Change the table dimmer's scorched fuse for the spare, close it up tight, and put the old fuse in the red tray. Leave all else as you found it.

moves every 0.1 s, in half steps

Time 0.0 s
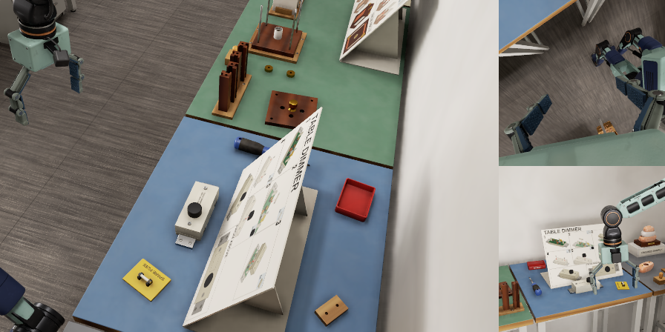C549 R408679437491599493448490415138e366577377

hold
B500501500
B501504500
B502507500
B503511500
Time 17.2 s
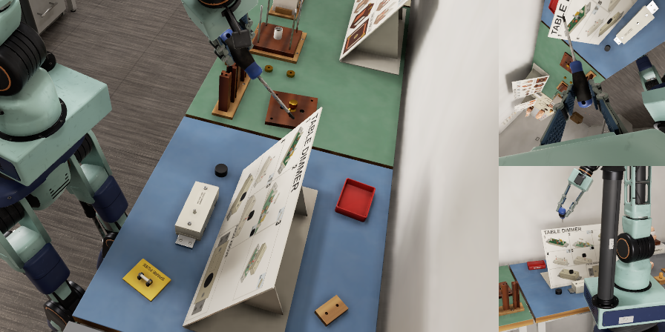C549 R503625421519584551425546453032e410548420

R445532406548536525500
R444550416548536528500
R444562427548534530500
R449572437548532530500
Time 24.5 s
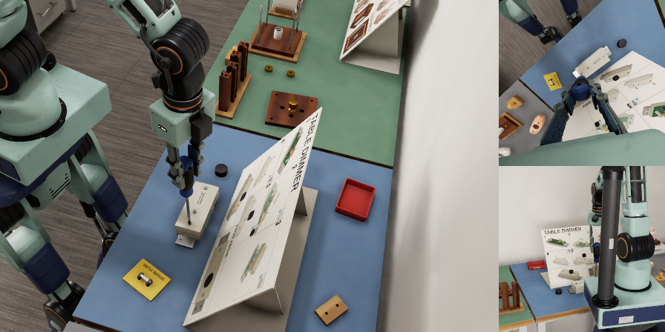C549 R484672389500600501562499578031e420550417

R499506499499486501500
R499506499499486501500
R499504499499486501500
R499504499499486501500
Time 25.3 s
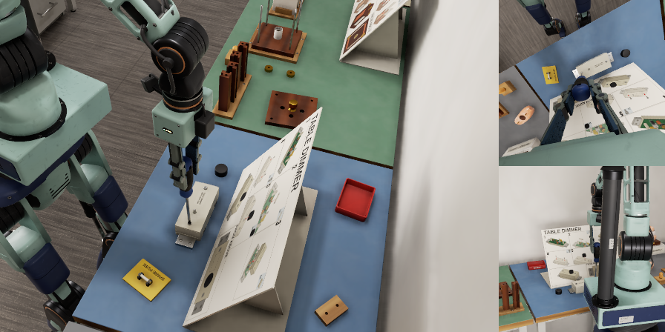C549 R484672389500600500544500590031e419549413

R499506499500488500500e491504468
R499506499499488501500e491504465
R499506499500486500500e491504465
R500504497500488500500e492504471
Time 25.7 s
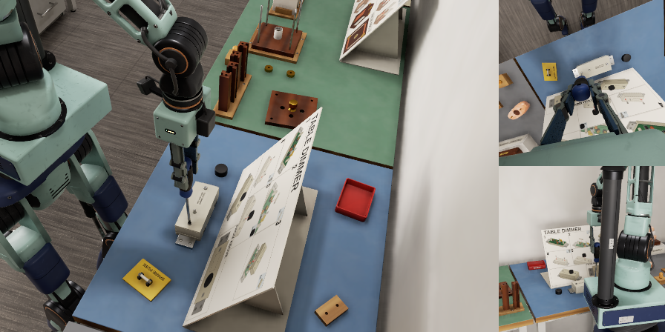C549 R484673389500600500535500594031e416550407

hold
hold
hold
R500494500500516500500
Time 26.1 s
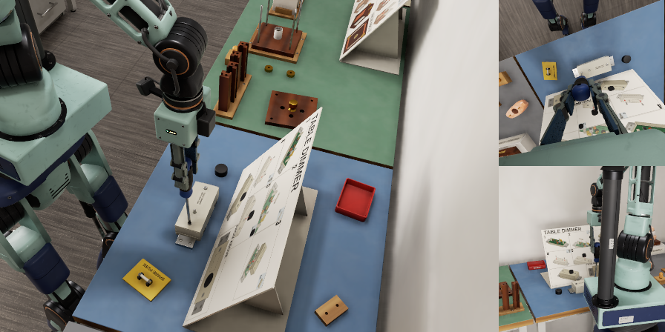C549 R484673389500600500535500594031e416550405

R500486500500538500500
R500488500499568501500
R500496500499594501500
R501500501500608500500
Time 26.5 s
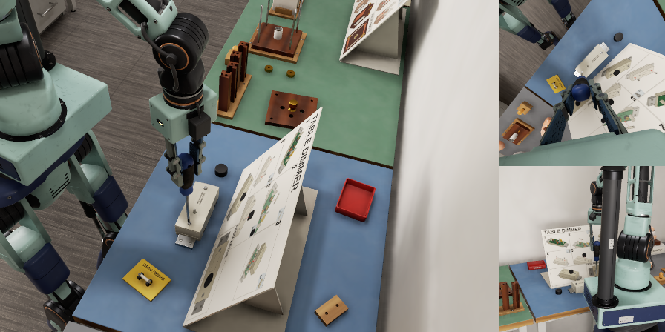C549 R484671389500600500574500568031e415550408

R501498501500610500500
R501498501500610500500
R503500500500610500500
R503500500500610500500
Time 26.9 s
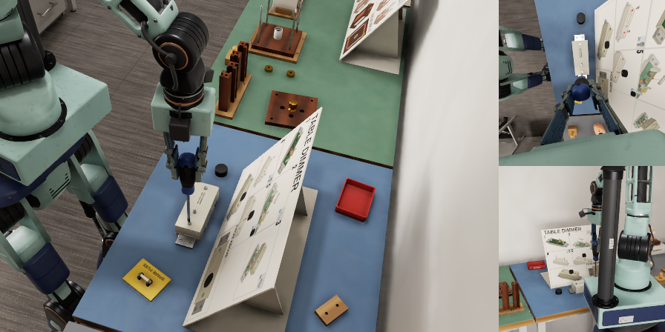C549 R485671389500600500598500480031e416549409

R501500499501610501500
R500500500500610503500
R501500499499608501500
R501500499500610500500
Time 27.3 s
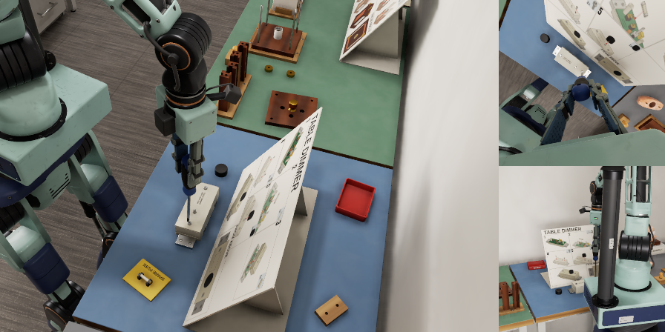C549 R485671389500600500551500414031e417550410

R500500497500610500500
R500500497500610500500
R500500500500610500500
R500500500500608500500
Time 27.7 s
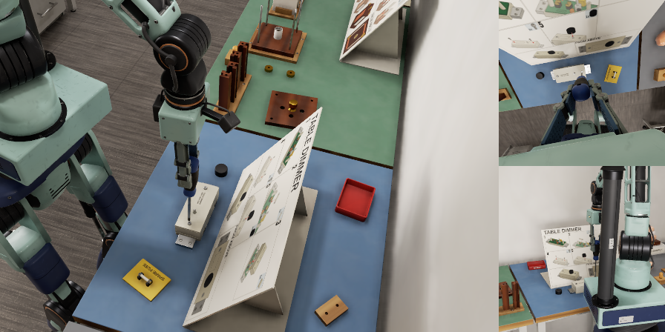C549 R485671389500600500470500405031e417549411

R499500499499608501500
R499500499499610501500
R499500499500612500500
R499500499500610500500
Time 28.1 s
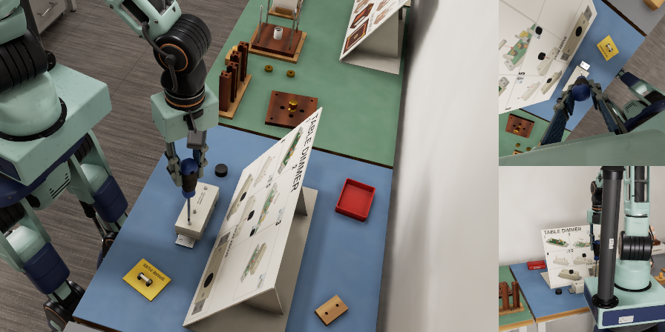C549 R485671388500600500409500458031e418549412

R497500500500610500500
R497498500500610500500
R497498500500610500500
R499500501500610500500
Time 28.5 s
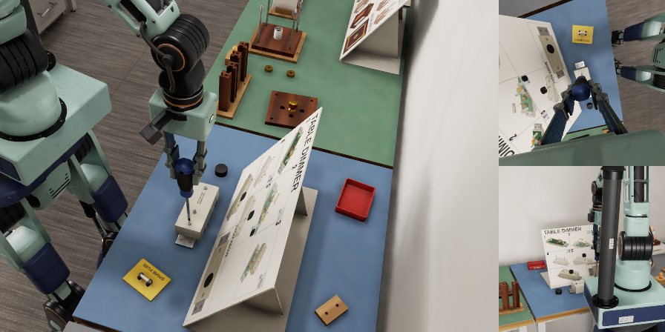C549 R484671388500600500408500539031e418549414

R500500500499610501500
R499500501499612501500
R499500501500610500500
R499500501500610500500
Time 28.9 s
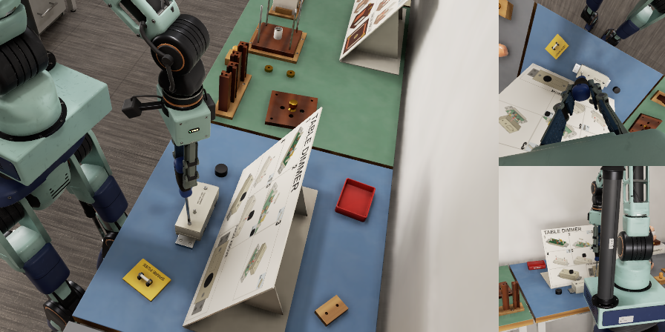C549 R484671389500600500468500595031e418549414

R499498501500604500500
R501498501499568501500
R500500500499532501500
R500500500500516500500
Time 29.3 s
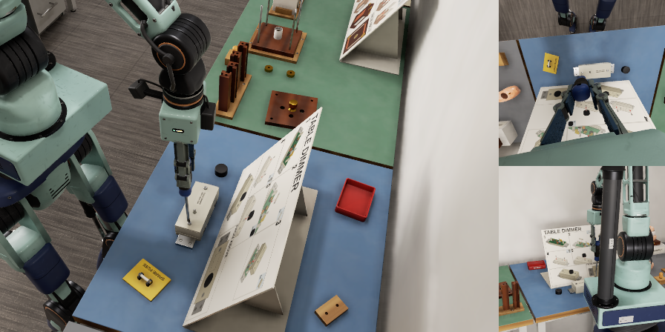C549 R484671389499600500512500599031e418549415

R500500500500512500500
R500500500500512500500
R500500500500514500500
R500500500500514500500
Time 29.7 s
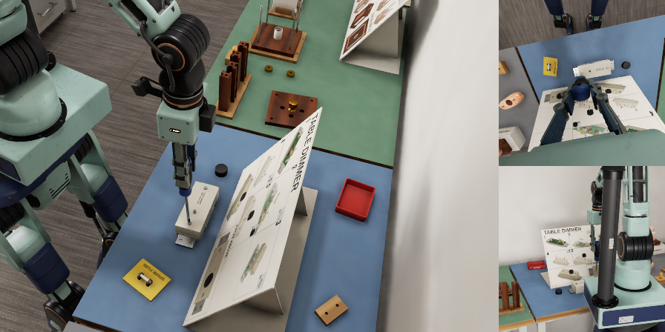C549 R484671389500600500522500598031e418549415

R500500500500512500500e503500511
R500500500500512500500e508500521
R500500503500512500500e510500525
R499500501499512501500e510500528
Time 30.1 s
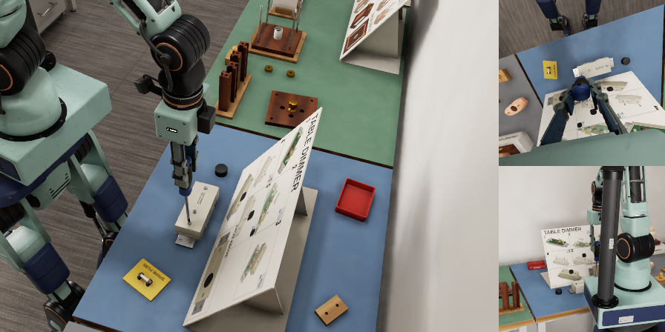C549 R484671389500600501531499595031e420549419

R499500499499512501500e511502529
R500500500500514500500e511502529
R501498499499514499500e513502531
R501498499497512500500e513504531
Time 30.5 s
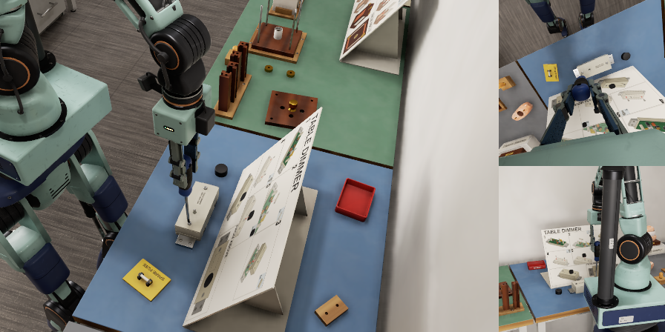C549 R484671389500600500540500592031e422550425

R500500500499512501500e513504528
R500500500500512500500e512504525
R501498499500508500500
hold
